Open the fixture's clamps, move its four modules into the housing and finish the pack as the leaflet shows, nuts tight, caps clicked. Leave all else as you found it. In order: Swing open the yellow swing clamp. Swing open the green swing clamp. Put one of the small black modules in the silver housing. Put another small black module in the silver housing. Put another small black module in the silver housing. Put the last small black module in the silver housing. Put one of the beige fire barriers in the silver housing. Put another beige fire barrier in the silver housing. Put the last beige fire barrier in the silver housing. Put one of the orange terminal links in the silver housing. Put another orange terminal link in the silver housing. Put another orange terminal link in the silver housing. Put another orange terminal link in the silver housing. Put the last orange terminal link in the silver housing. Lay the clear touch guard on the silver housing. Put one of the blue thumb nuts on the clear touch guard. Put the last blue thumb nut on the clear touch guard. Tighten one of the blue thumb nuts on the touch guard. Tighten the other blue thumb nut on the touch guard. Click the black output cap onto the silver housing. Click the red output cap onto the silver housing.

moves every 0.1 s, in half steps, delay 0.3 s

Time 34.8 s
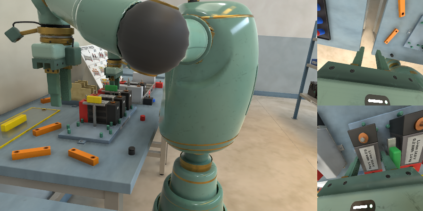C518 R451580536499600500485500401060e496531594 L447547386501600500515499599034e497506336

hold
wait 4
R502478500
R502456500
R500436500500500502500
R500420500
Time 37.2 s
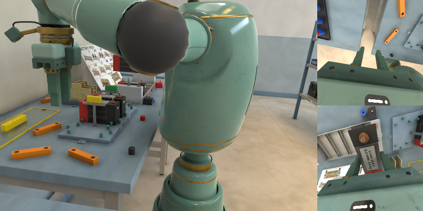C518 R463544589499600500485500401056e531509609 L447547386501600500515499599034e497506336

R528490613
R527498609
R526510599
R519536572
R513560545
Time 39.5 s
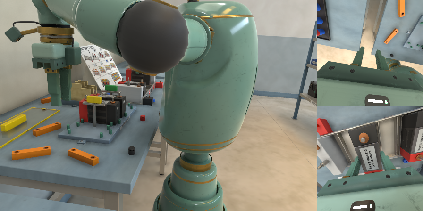C518 R472571632499600500485500401056e542510609 L447547386501600500515500599034e497506336

R504524497
R502520498
R500518498
R502510498
R502504498
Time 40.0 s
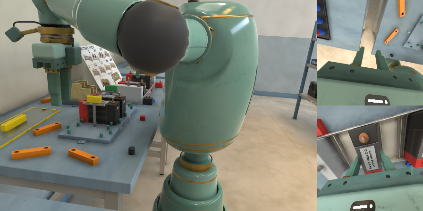C518 R473580632499600500485500401056e541511609 L447547386501600500515500599034e497506336

R502498498
hold
hold
R500490500
hold
hold
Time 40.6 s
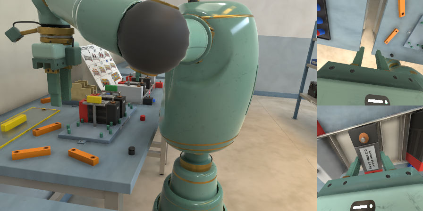C518 R473582632499600500485500401056e540511609 L447547386501600500515500599034e497506336

hold
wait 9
R502498498500500500514
R502498498500500500507
hold
hold
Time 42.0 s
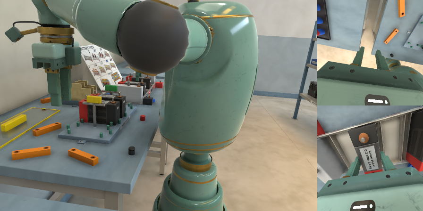C518 R472582632499600500485500401070e540511609 L447547386501600500515500599034e497506336

R502492500
R502474500
R496458488
R488448463
R478452439
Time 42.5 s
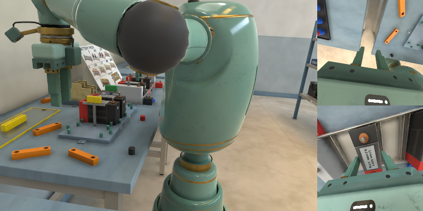C518 R473580632499600500485500401063e541511609 L447547386501600500515499599034e497506336

R470468412500500500500
R463484394
R461488391
R463488390
R463488390
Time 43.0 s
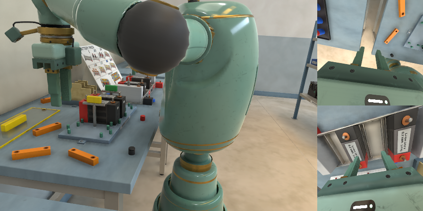C518 R466569613498600501485500401063e540510609 L447547386501600500515500599034e497506336

R464488390
R466488390
R468488390e431512489
R472490389e422506482
R474488389
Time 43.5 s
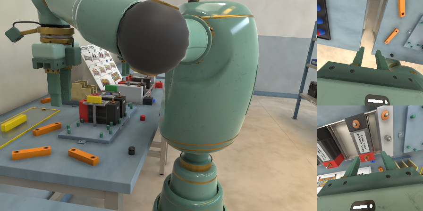C518 R456566582498600501485500401063e525516608 L447547386501600500515500599034e497506336

R478488388
R480486388
R482486387
R484488385
R488488386
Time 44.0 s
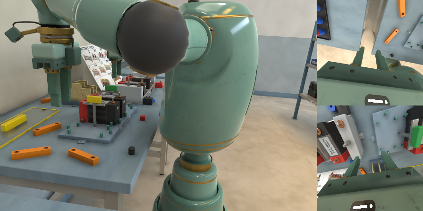C518 R449563551499600501485500401063e503517601 L447547386501600500515500599034e497506336

R490486386500500500497
R492486386
R494488386
R494488387
R493490390
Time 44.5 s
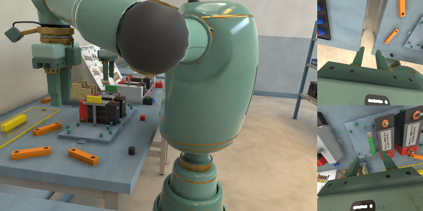C518 R446559516499600501485501401063e479514583 L447547386501600500515500599034e497506336

R493498392
R495512414
R497532454
R500536486
hold
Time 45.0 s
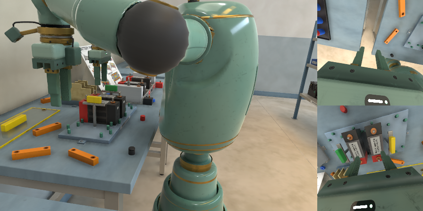C518 R445559491499600502485501401060e464510560 L447547386501600500515500599034e497506336

R500504500
hold
hold
hold
hold
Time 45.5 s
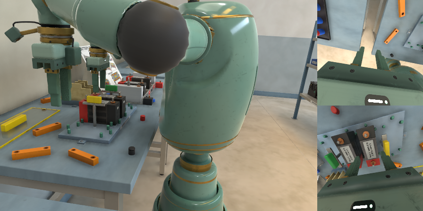C518 R444564488499600501485501401060e464514558 L447547386501600500515499599034e497506336

R501500504
R501502504
hold
hold
R502516500
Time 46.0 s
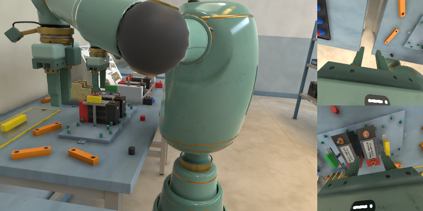C518 R444564489499600500485500401060e464515559 L447547386501600500515499599034e497506336

R502534498498500500500
R500540498
R500538500
R502532500
R502530500e506530499
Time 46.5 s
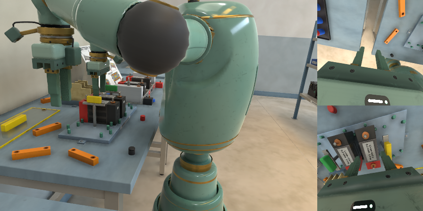C518 R444570489499600500485499401060e464520559 L447547386501600500515499599034e497506336

R502528500
R502526500
R500518500500500500500
R500510502
hold
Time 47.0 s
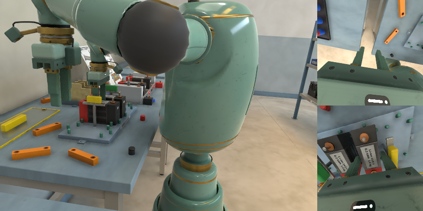C518 R444579489499600500485499401060e466527558 L447547386501600500515499599034e497506336

hold
R500498500500500500484
hold
hold
hold
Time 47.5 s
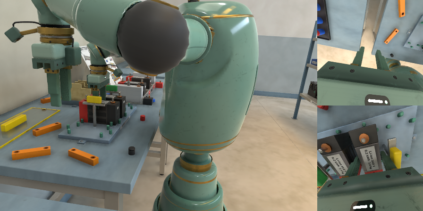C518 R444580489499600500485500401055e466528558 L447547386501600500515499599034e497506336

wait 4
R500478500
R500454500500500498500
R500434498
R502418498
R502400498
R498386502498502502500
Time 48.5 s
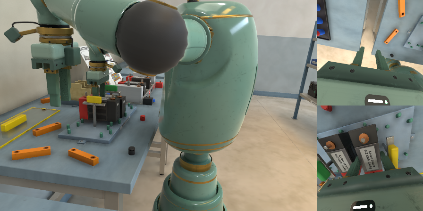C518 R444574489501600500484500401056e465522558 L447547386501600500515499599034e497506336

R503386520498516502500
R509396543498534502500
R515428572500552502500
R521462594500568502500e551466581
R522482602500574500500e563482591
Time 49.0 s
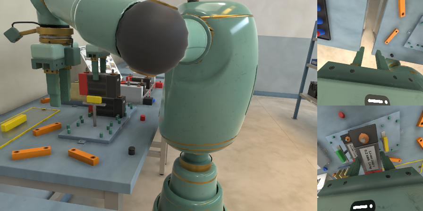C518 R445548494501600500472500404056e466501563 L447547386501600501515499599034e497506336

R522486604500574500500e570480584
R524486601500574500500e578484581
R526488599500576500500e581486574
R524490601500576500500e585488564
R522490602500574500500e588496559
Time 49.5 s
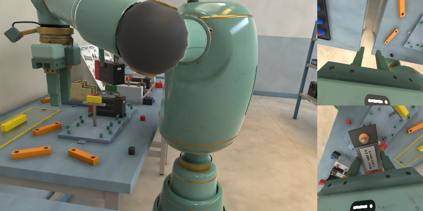C518 R451544521500600499417499444056e483495586 L447547386501600501515499599034e497506336

R522488602500574500500e587500549
R524488601500576500500e588506543
R524488601500576500500e589506537
R522490602500574500500
R522488602502574500500
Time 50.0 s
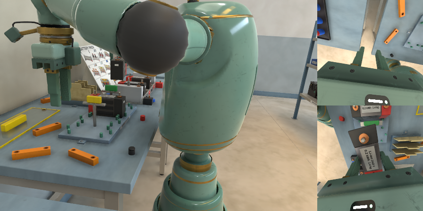C518 R457544550500600499401500513056e507496602 L447547386501600501515499599034e497507336

R522490602502576502500
R522490600500576502500
R522490602500574500500
R522488602500574500500
R522490602502576502500
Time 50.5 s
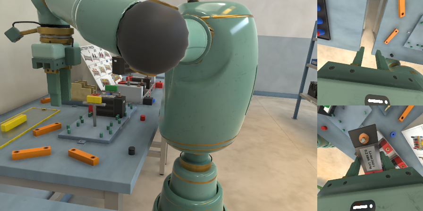C518 R463544578499600499434500575056e528501608 L447547386501600500515499599034e497506336

R522498600502574502500
R521508594502570502500
R517534572500554502500
R511560547500536500500
R508572523502518500500
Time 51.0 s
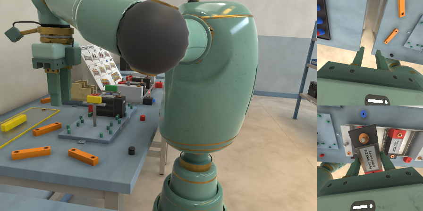C518 R468546606499600500499500600056e540507609 L447547386501600500515499599034e497506336

R505572505
R504560497
R504544497
R502518498
hold
